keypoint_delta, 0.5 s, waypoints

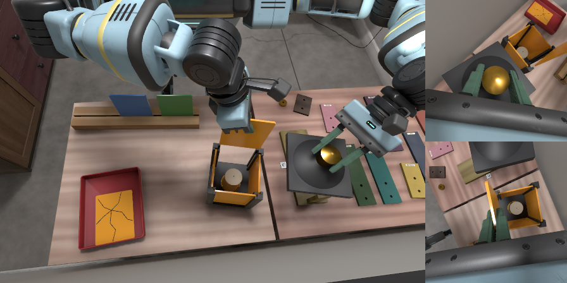R 99 437 235, 41 91 -5, -10 -1 -99, 3. L 271 462 175, -54 75 -39, -60 -1 80, 42. Base. Camera 1474, 5 91 41, 100 -5 0

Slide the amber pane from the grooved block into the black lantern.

R496508496503498496504498505 L500499500506501493494501509 B500500500
